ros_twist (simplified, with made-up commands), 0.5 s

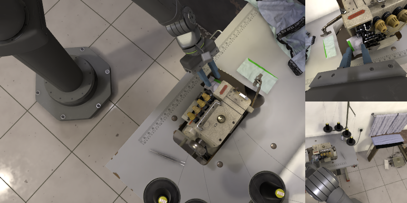R 341 608 788, 65 38 -66, 50 -87 0, 31. Camera 544 364 1645, -20 5 -98, 22 97 0

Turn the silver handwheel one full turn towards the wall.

twist: {linear: {x: -0.028, y: -0.147, z: 0.053}, angular: {x: -0.45, y: -0.48, z: 0.49}}
gripper: {position: 0.071}
